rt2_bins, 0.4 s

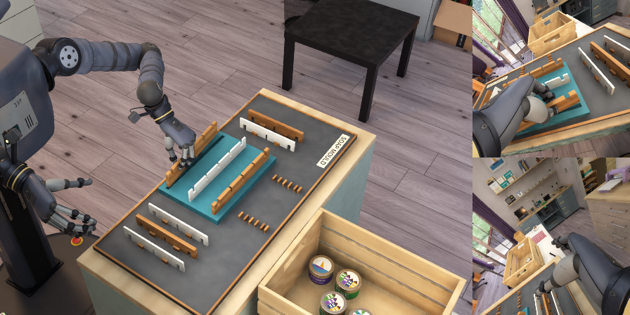R 517 -139 325, 63 66 -41, 71 -71 -6, 96, tips 15 -12 123, 21 106 124, 4 106 125, -13 107 122, -28 104 102. L 459 240 83, 7 -21 -98, -100 -7 -6, 4, tips 14 -35 124, 22 -54 125, 6 -54 124, -10 -43 56, -22 -42 51. Camera 1234 -667 1273, -38 60 -70, 85 53 -1

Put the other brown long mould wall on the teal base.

0 128 128 128 128 128 128 0 128 128 128 128 128 128 128 128 128 128 128 128 128 128 128 129 128 127 134 129 111 255 128 128 128 128 127 128 128 128 128 128 128 128 128 128 128
